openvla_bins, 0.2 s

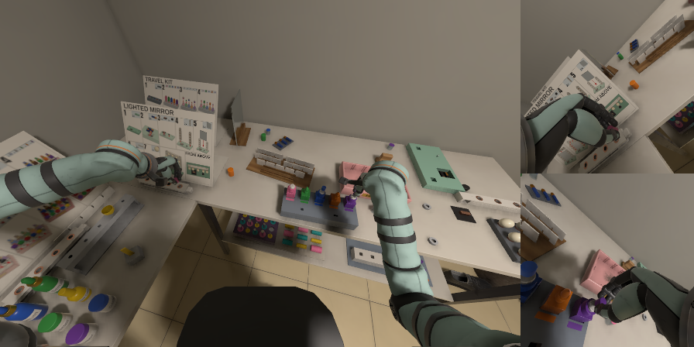R 330 65 594, 1 66 75, 53 -64 56, 7, tips 13 29 104, 20 49 106, 6 49 106. L -270 18 556, -1 65 76, -17 75 -64, 5, tips 13 -30 105, 20 -45 105, 5 -51 105. Base. Head 0 45. Camera 616, 0 -65 -76

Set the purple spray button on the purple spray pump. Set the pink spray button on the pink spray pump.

128 128 128 128 128 128 0 128 127 129 128 128 128 128 128 128 128 128 128 128 128 128 0 128 128 128 128 128 128 128 128 128 128 128 128 128 128
